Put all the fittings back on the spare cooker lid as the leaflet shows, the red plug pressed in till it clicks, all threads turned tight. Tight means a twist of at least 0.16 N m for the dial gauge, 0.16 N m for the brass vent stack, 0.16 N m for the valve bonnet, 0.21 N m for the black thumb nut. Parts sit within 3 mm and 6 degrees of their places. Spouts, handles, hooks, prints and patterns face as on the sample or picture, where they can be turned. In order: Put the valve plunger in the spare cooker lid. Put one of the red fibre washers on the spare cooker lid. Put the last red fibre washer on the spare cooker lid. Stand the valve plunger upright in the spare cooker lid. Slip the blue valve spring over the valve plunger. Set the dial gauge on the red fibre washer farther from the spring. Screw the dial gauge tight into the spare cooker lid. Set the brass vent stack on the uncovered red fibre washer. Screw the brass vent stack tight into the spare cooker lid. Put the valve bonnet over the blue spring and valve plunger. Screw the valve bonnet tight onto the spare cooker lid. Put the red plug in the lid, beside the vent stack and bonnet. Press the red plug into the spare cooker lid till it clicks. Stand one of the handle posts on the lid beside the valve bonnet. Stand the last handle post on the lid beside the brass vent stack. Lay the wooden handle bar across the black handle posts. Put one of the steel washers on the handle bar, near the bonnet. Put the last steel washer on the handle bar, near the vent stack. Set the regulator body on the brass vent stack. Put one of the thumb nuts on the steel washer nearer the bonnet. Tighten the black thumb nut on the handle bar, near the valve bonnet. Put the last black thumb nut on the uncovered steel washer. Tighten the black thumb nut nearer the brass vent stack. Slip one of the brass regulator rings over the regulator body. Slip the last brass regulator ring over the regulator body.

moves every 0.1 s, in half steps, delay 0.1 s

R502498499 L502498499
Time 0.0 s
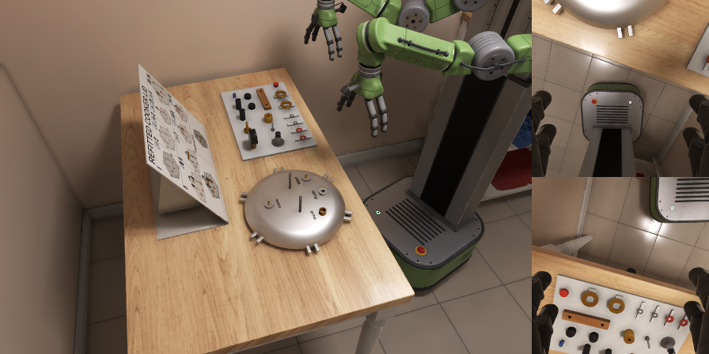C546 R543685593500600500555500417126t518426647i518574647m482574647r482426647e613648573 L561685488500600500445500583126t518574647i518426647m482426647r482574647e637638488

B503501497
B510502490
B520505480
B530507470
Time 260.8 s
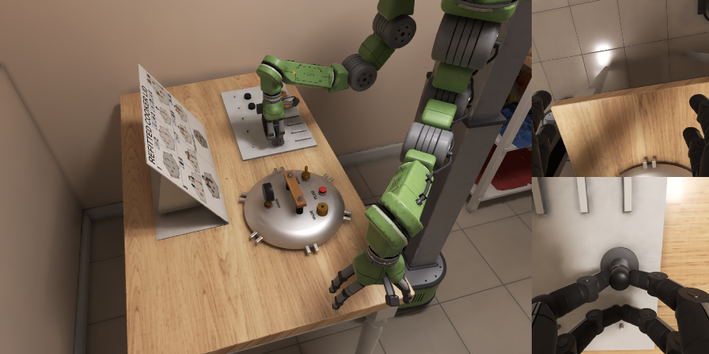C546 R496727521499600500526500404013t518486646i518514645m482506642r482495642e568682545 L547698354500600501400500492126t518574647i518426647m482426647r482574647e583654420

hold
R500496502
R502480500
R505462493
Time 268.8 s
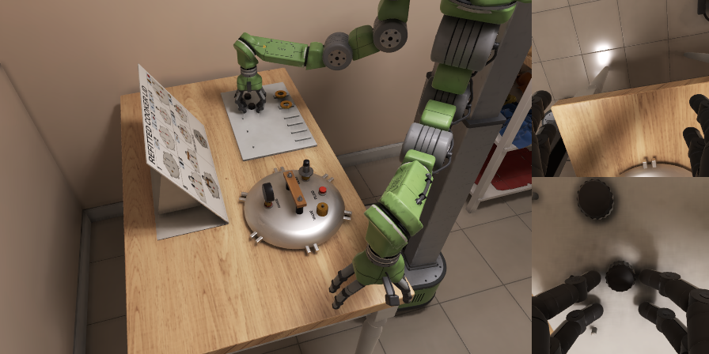C546 R476733570500600500600500500036t518474646i518526647m482526647r482474647e552669557 L547698354500600501400500492126t518574647i518426647m482426647r482574647e583654420

Rt500502500i500497500m500497500r500503500
Rt500504500i500495500m500494500r500505500
Rt500504500
Rt500504500i500495500m500494500r500505500
Rt500504500i500495500m500495500r500505500
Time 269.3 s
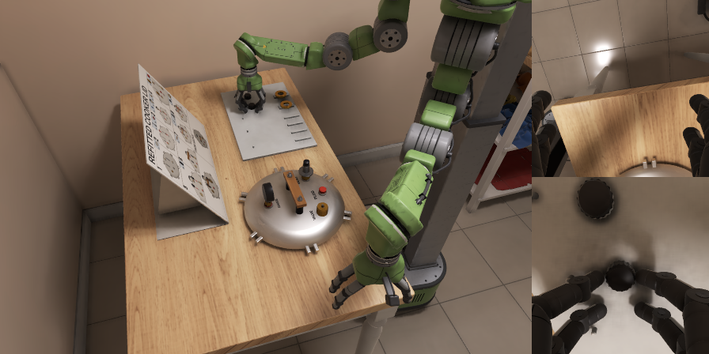C546 R476734570500600500600500500027t518478646i518521647m482520647r482479647e552669557 L547698354500600501400500492126t518574647i518426647m482426647r482574647e583654420

Rt500504500
Rt500501500i500497499m500497499r500502499
Rt500505498i500491497m500491497r500507497
Rt500510496i500485494m500486494r500513495
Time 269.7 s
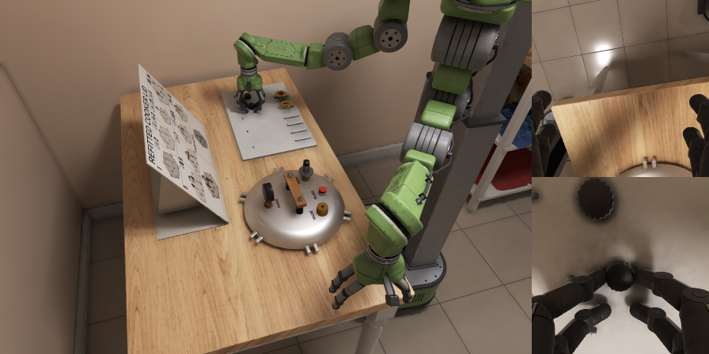C546 R476733570500600500600500500023t518480647i518519647m482515646r482484646e552669557 L547698354500600501400500492126t518574647i518426647m482426647r482574647e583654420

Rt500511496i500484494m500486494r500513495
Rt500512496i500483494m500490496r500511496
Rr500506498
hold
hold
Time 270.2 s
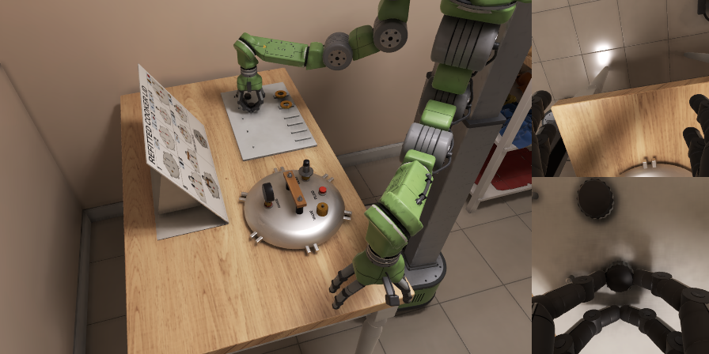C546 R476734570500600500600500500021t518481646i518518646m482505642r482493643e552669557 L547698354500600501400500492126t518574647i518426647m482426647r482574647e583654420

R503480495
R507462483
R518454452500496500500
R527454420500486500500
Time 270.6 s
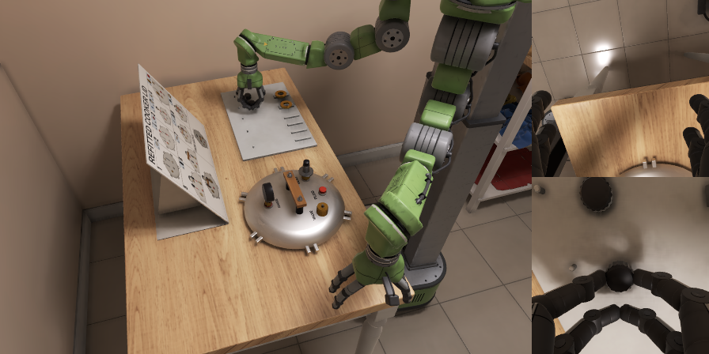C546 R477728567500600500600500501021t518481646i518518646m482505642r482493643e553668556 L547698355500600500400500492126t518574647i518426647m482426647r482574647e583654420

R533456399500466500500
R535460388500446498500
R537466386500424498500
R536470384498406498500
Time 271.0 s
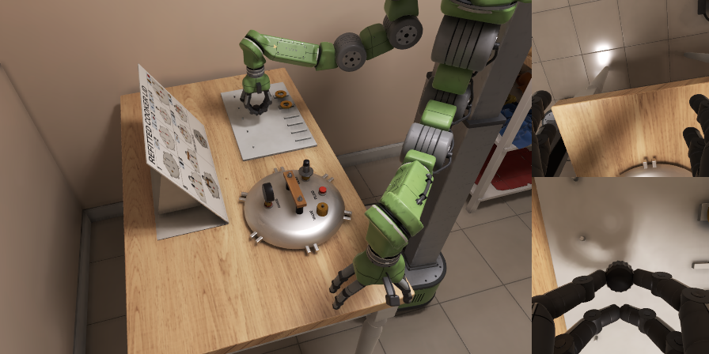C546 R485718542499600501592500539021t518481646i518518646m482505642r482493643e561666548 L547698354500600501400500492126t518574647i518426647m482426647r482574647e583654420

R538472384498398498500
R538472384500396498500
R538474384500396498500
R536476384498396498500
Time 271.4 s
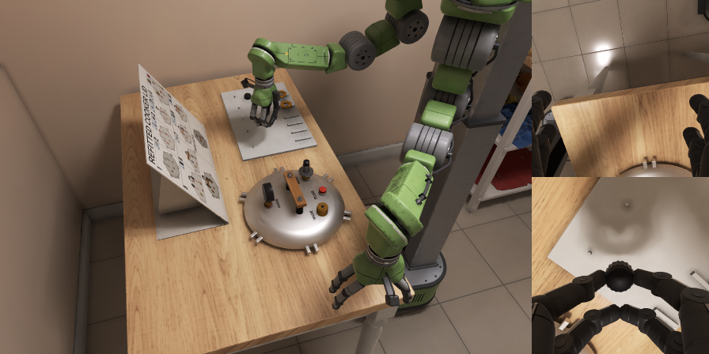C546 R493712516500600501539499592021t518481646i518518646m482505642r482493643e564661542 L547698354500600500400500492126t518574647i518426647m482426647r482574647e583654420

R538478384498394498500
R538478382498394500500
R538478382498396500500
R538480382498396498500
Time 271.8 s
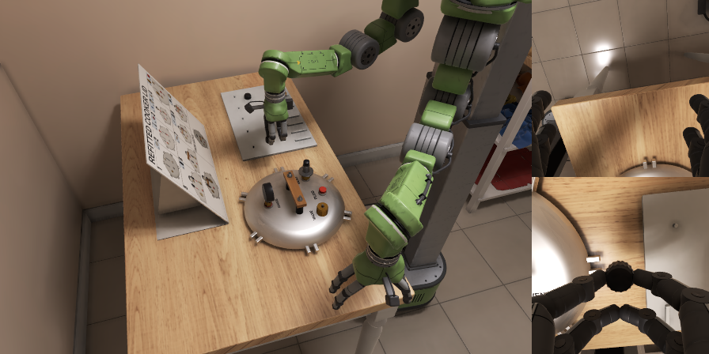C546 R501708490499600501462499593021t518481646i518518646m482505642r482493643e563656534 L547698354500600500400500492126t518574647i518426647m482426647r482574647e583654420

R538482382498396498500
R538484382498398498500
R538486382498410498500
R538490382498426500500
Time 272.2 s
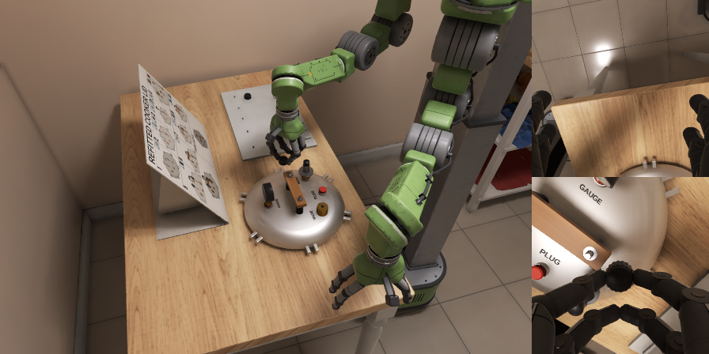C546 R509705464500600501410500543021t518481646i518518646m482505642r482493643e560650521 L547698354500600500400500492126t518574647i518426647m482426647r482574647e583655420

R535494388498452500500
R533500399498474500500
R524508427496488501500
R514516455
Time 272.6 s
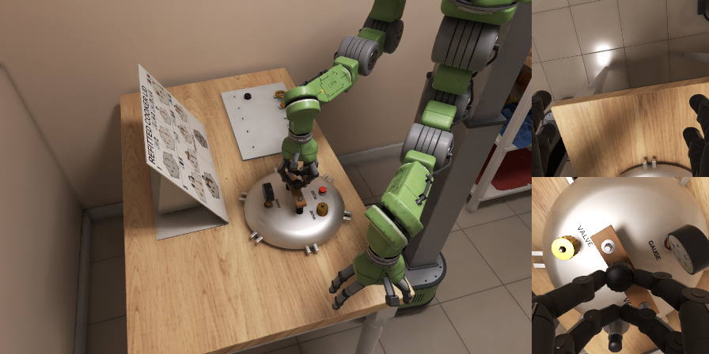C546 R515705443500600501402500520021t518481646i518518646m482505642r482493643e558647507 L547698354500600500400500493126t518574647i518426647m482426647r482574647e583655420

R507512481
hold
R502498502
hold
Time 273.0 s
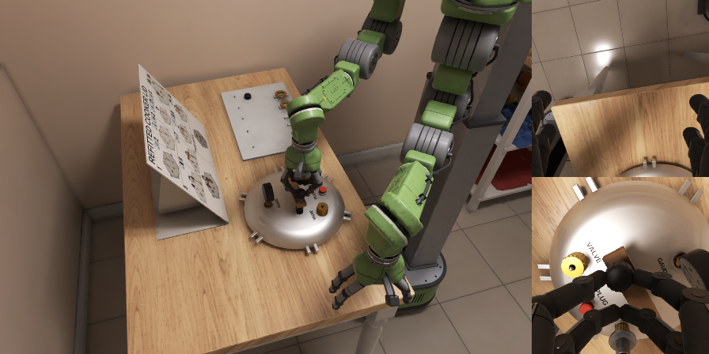C546 R516707440500600500402500520021t518481646i518518646m482505642r482493643e557647506 L547698354500600500400500493126t518574647i518426647m482426647r482574647e583654420

hold
R500500502
hold
R501504504
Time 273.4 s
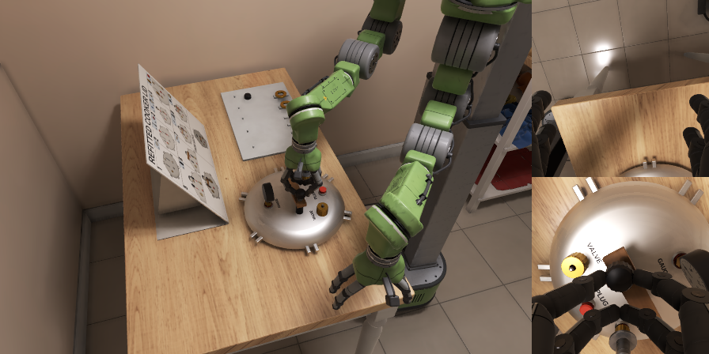C546 R516707440500600500402500520021t518481646i518518646m482505642r482493643e557648506 L547698354500600501400500492126t518574647i518426647m482426647r482574647e583654420

R501506504
R501508504
R502508502
R502508502
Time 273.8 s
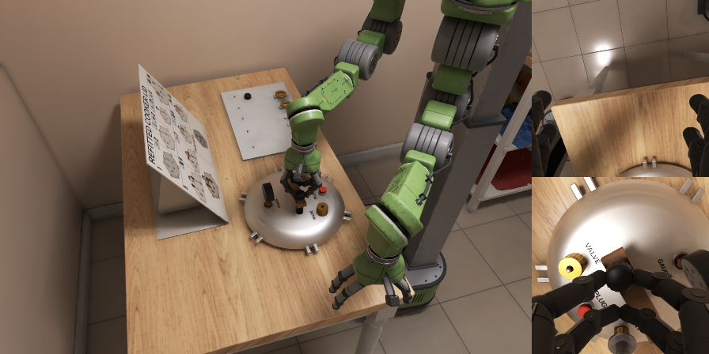C546 R516709440500600500402500520021t518481646i518518646m482505642r482493643e557648506 L547698354500600501400500492126t518574647i518426647m482426647r482574647e583654420

R502508502
hold
hold
R508498499500546500500
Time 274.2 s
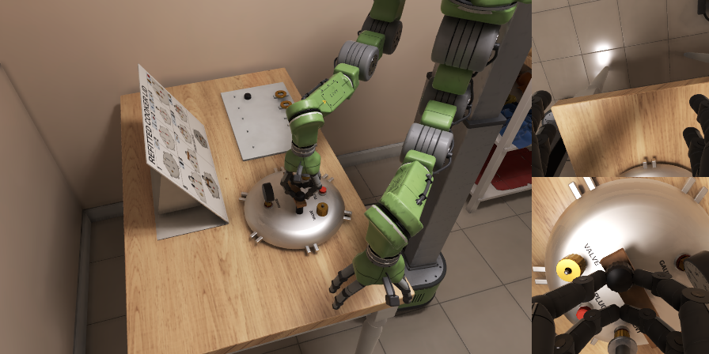C546 R516710440500600500402500520021t518481646i518518646m482505642r482493643e557649506 L547698354500600501400500492126t518574647i518426647m482426647r482574647e583654420

R515498495500592500500
R515496493500608500500
R512498490500608500500
R510498488500608500500
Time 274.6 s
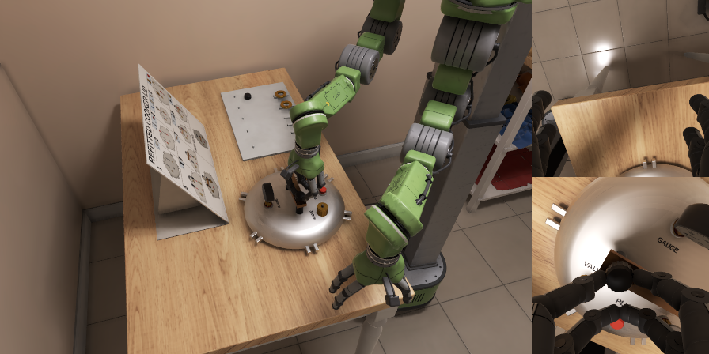C546 R519710439500600500442500581021t518482646i518518646m482505642r482493643e558652505 L547698354500600501400500492126t518574647i518426647m482426647r482574647e583654420

R508498486498608500500
R505498485498610500500
R502498486500610500500
R498498486500608500500
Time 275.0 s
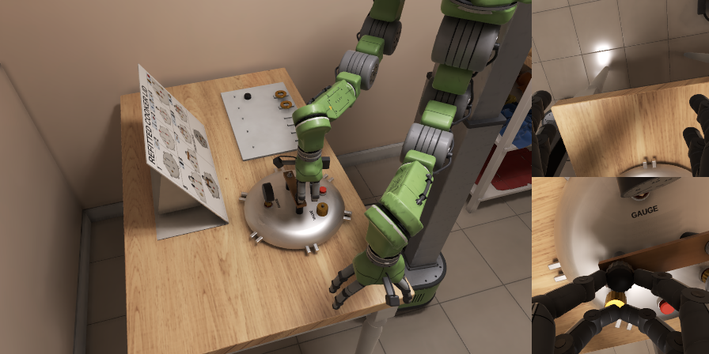C546 R519710435500600500520500598021t518482646i518518646m482505642r482493643e558655502 L547698354500600500400500492126t518574647i518426647m482426647r482574647e583654420

R496498487500608500500
R492498489498610500500
R490498492498610500500
R487498494500608500500
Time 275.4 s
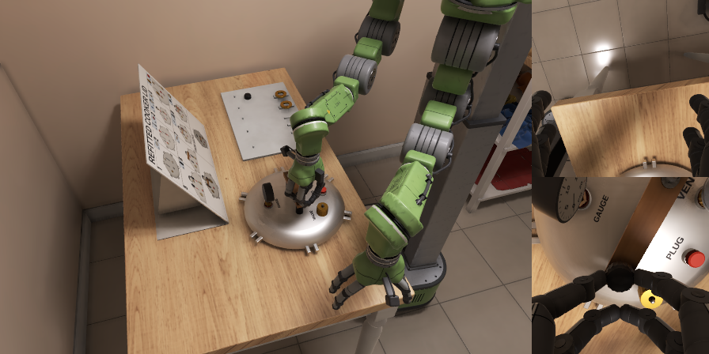C546 R517710432500600500585500552021t518481646i518518646m482505642r482493643e556656499 L547698354500600501400500492126t518574647i518426647m482426647r482574647e583654420

R485498497500608500500
R486498500500610502500
R486498502500608502500
R487498506498608500500
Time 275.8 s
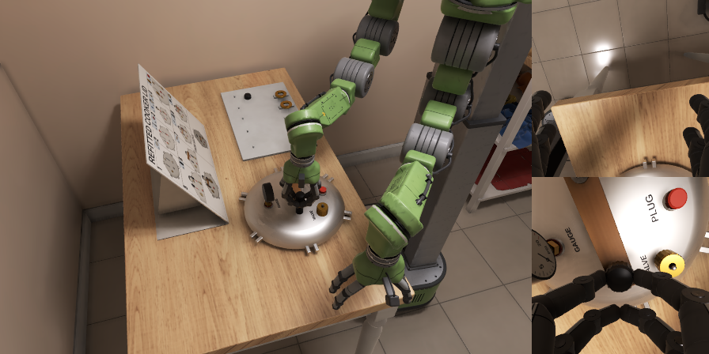C546 R514710431500600500599500483021t518481646i518518646m482505642r482493643e554657498 L547698354500600501400500492126t518574647i518426647m482426647r482574647e583654420

R488498510498608500500
R488498512500608500500
R491498516500610500500
R495498517500610500500
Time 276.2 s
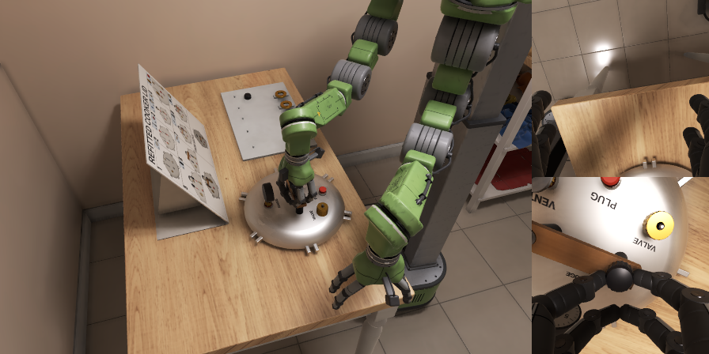C546 R511710434500600500546500411021t518481646i518518646m482505642r482493643e552660498 L547698354500600501400500492126t518574647i518426647m482426647r482574647e583654420

R497498519500610500500
R501498518498608500500
R505498517498608500500
R507498517500608500500
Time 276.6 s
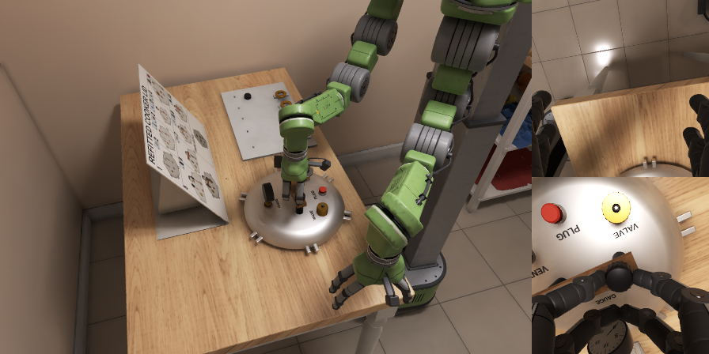C546 R511710437500600499467499406021t518481646i518518646m482505642r482493643e553664501 L547698354500600501400500492126t518574647i518426647m482426647r482574647e583654420

R511498516500610500500
R515498514500610500500
R514498512500602498500
R509498506500564500500
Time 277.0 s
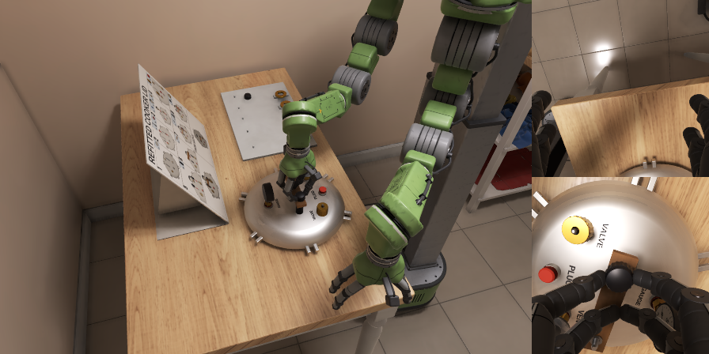C546 R513711440500600500409500459021t518481646i518518646m482505642r482493643e554667503 L547698354500600501400500492126t518574647i518426647m482426647r482574647e583654420

R505498503500522500500
hold
hold
R500496502500496500500t500506498i500492498m500497499r500503499
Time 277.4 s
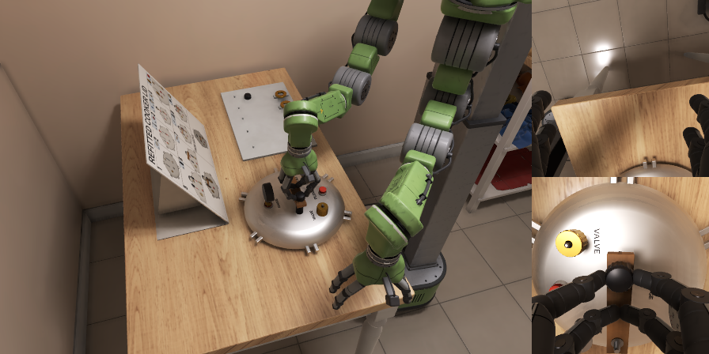C546 R513711440500600500405500468021t518481646i518518646m482505642r482493643e554667503 L547698354500600501400500492126t518574647i518426647m482426647r482574647e583654420

R500496502500492500500t500501500i500500501m500499500r500501500
R500494502500484500500t500499500i500501500m500501500r500499500
R498494500500470500500t500499500i500501500m500502500r500498500
R493494497500438500500t500498500i500501499m500502500r500498500
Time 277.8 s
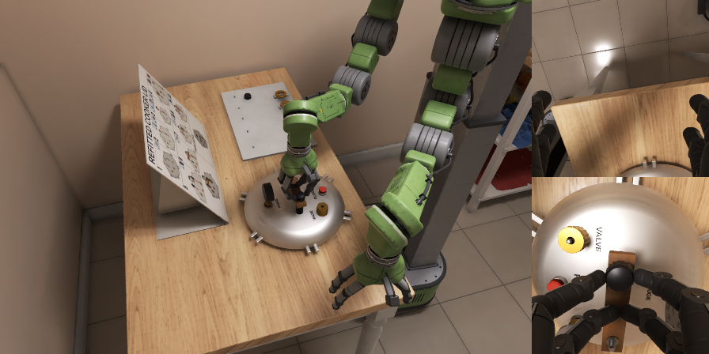C546 R513710440500600500410500456025t518479647i518520647m482507643r482491643e554667502 L547698354500600501400500492126t518574647i518426647m482426647r482574647e583654420

R490492492498408500500t500497500i500502499m500503500r500497500
R490492490498394500500t500495500i500504499m500511502r500490502
R494494489500390500500i500503500m500513503r500489503
R498496488500390500500t500499500m500512503r500489503
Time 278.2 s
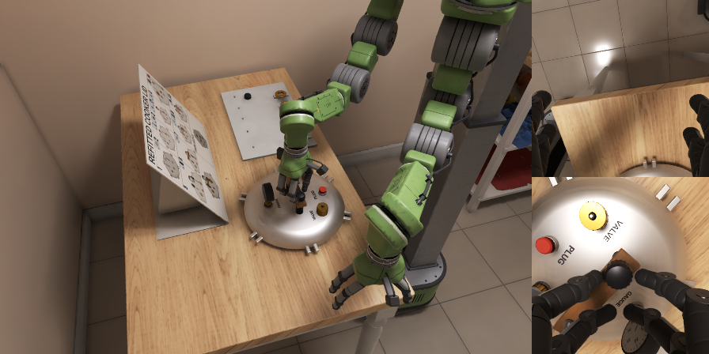C546 R511709437500600500465500406033t518474647i518523646m482515644r482484645e552663500 L547698354500600501400500492126t518574647i518426647m482426647r482574647e583654420

R500496486500392500500t500502500m500508502
R503498485500392500500r500496501
R506498487500392502500m500503501
R510498490500392500500
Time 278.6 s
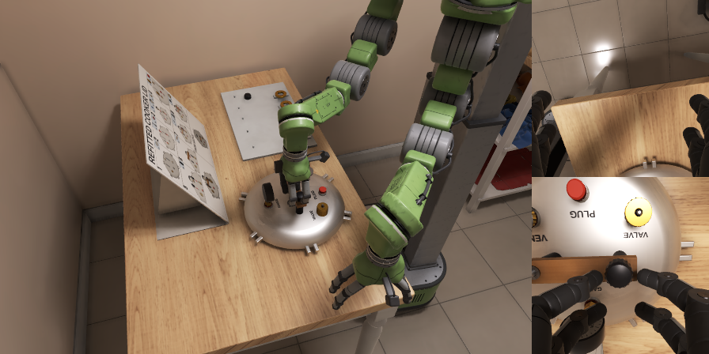C546 R511709434500600500535500406032t518476647i518524647m482522646r482477646e552660498 L547698354500600501400500492126t518574647i518426647m482426647r482574647e583654420

R515498491500392500500m500501500r500499500
R515498493498392500500
R517498495498392500500
R518498499500390500500
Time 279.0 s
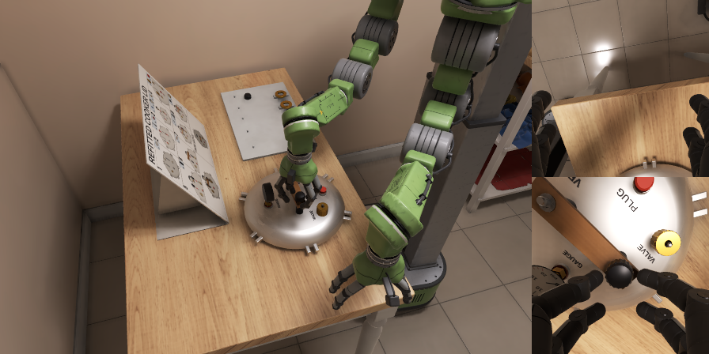C546 R514709432500600500596500472032t518476647i518524647m482524646r482476647e553657497 L547698354500600501400500492126t518574647i518426647m482426647r482574647e583654420

R519500503500390500500
R517498505500392500500
R518500509500392500500
R516498511500392500500
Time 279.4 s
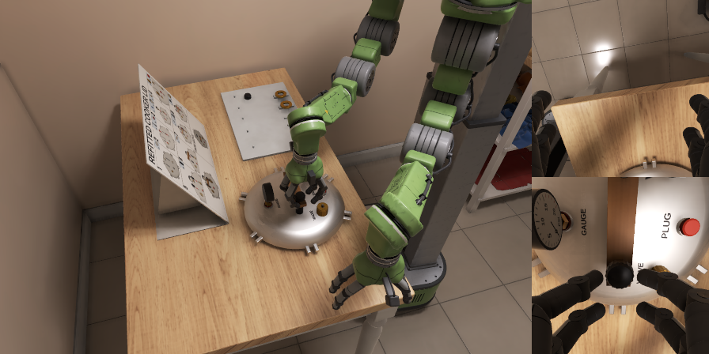C546 R517709432500600500586500551032t518476647i518524647m482524646r482476647e556657499 L547698354500600501400500492126t518574647i518426647m482426647r482574647e583654420

R513498514500392500500
R509498517500390500500
R507500519500390500500
R503498520500392500500
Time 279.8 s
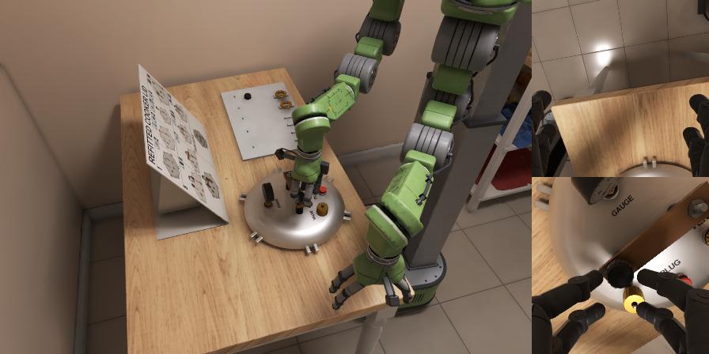C546 R519709435500600500530500595032t518476647i518524647m482524646r482476647e557656501 L547698354500600501400500492126t518574647i518426647m482426647r482574647e583654420

R501498518500392500500
R497498517500390500500
R495498517500392500500
R493500516500392500500
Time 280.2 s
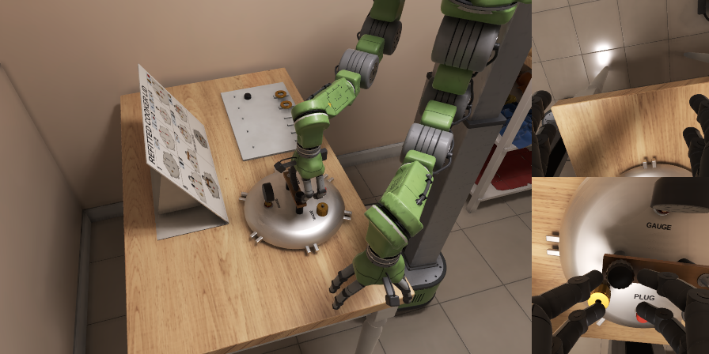C546 R519709439500600500442500582032t518476647i518524647m482524646r482476647e558653505 L547698354500600501400500492126t518574647i518426647m482426647r482574647e583654420

R488502512500390500500
R488506510500390500500
R487506508500398500500
R493504505500438500500
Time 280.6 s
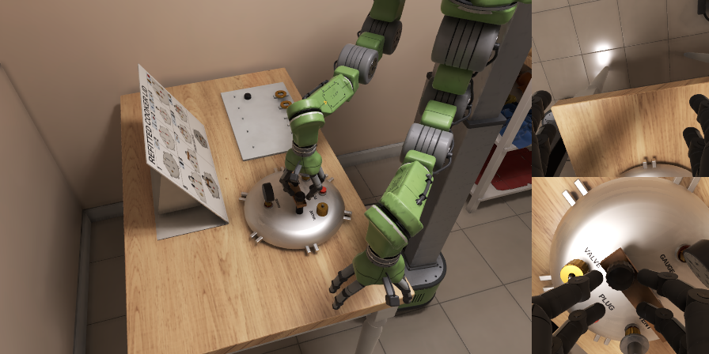C546 R516710440500600500401500515032t518476647i518524647m482524646r482476647e557650506 L547698354500600501400500492126t518574647i518426647m482426647r482574647e583654420

R498500502498478500500
hold
hold
hold
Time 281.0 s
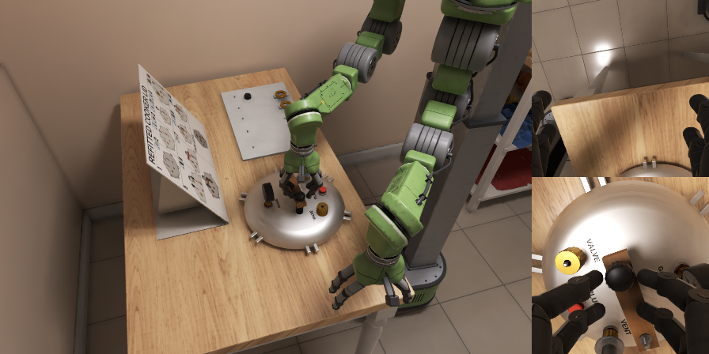C546 R515710440500600500400500505032t518476647i518524647m482524646r482476647e557650506 L547698354500600501400500492126t518574647i518426647m482426647r482574647e583654420

hold
hold
R503498504
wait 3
Rt500506500i500495500m500495500r500505500
hold
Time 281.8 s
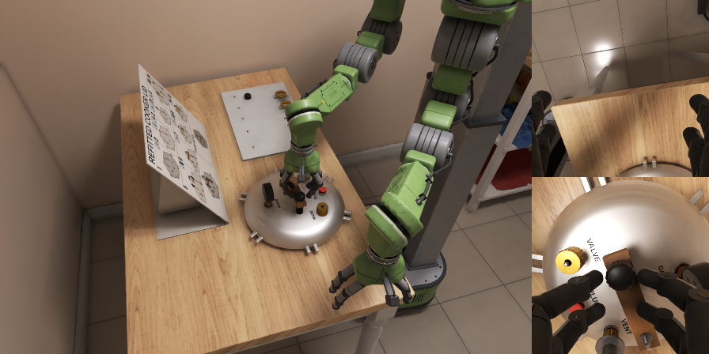C546 R515710441500600500400500505031t518477647i518524647m482524646r482476647e557651506 L547698354500600501400500492126t518574647i518426647m482426647r482574647e583654420

Rt500506500i500495500r500505500
Rt500502500i500499500m500499500r500501500
Rt500506497i500492497m500494498r500506498
Rt500510496i500486495m500488496r500512496
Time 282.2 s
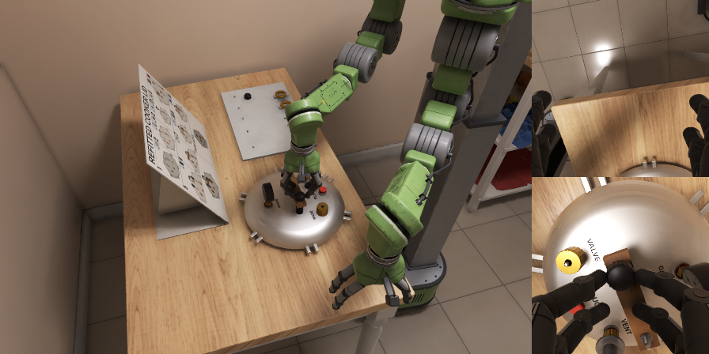C546 R515710441500600500400500505024t518481647i518521647m482518646r482482646e557650506 L547698354500600501400500492126t518574647i518426647m482426647r482574647e583654420

R500498502t500513495i500482493m500485494r500515494
hold
R504498501500526500500t500514496i500482494
R512498500500570500500t500513495m500496499e504492497 Le500502498
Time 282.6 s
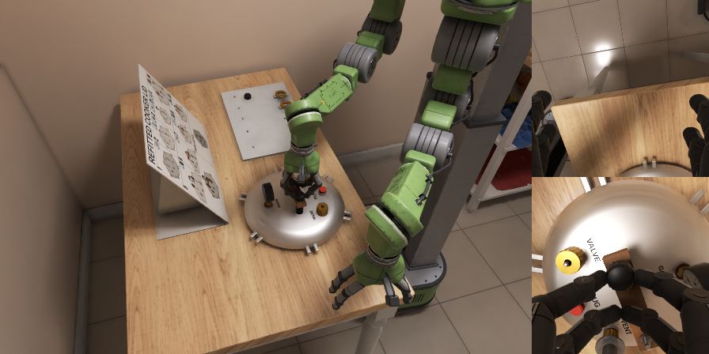C546 R516710440500600500401500513022t518482647i518519646m482507642r482494642e557651506 L547698354500600501400500492126t518574647i518426647m482426647r482574647e583654420

R516498497500602500500
R515500493500612500500
R512500490500614500500i500484495m500498500r500502500
R510498488500612500500t501512496i500485495m500499500
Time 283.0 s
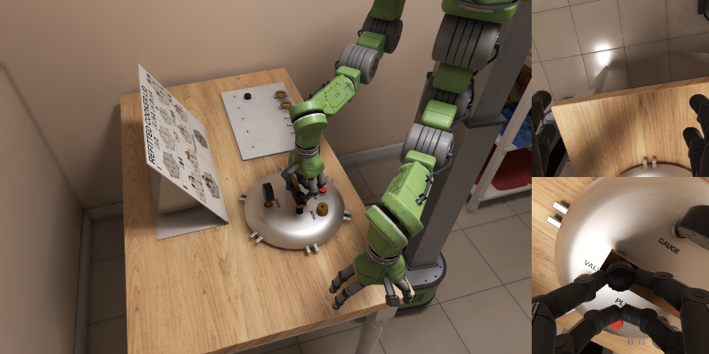C546 R519710439500600500440500580022t518482647i518519646m482506642r482493642e558652505 L547698354500600501400500493126t518574647i518426647m482426647r482574647e583655420

R508498486500612502500r500502500
R504500487500614502500t501511496i500486495m500499500r500501500
R500500486498614500500t500510496i500487495m500501500r500499500
R496498487498612500500t500509497i500489497m500502501r500498501
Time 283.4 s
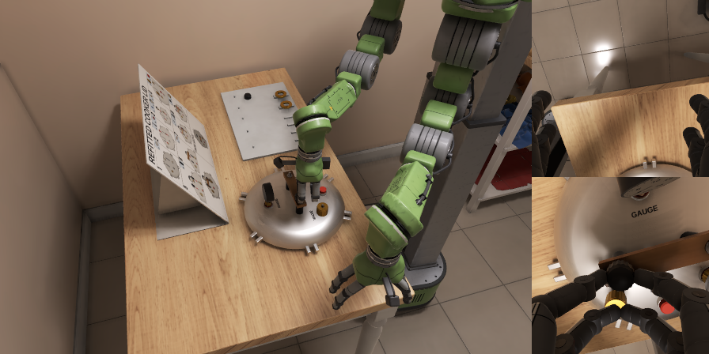C546 R519710435500600500521500598022t519482647i518520647m482507643r482493643e558655502 L547698354500600501400500492126t518574647i518426647m482426647r482574647e583655420

R494498489500612500500t500508497i500490497m500503501r500497501
R490500492500612500500i500489497r500498501
R489500494500614500500m500501500r500499500
R487498496500614500500t500510497i500488496m500499499r500501499
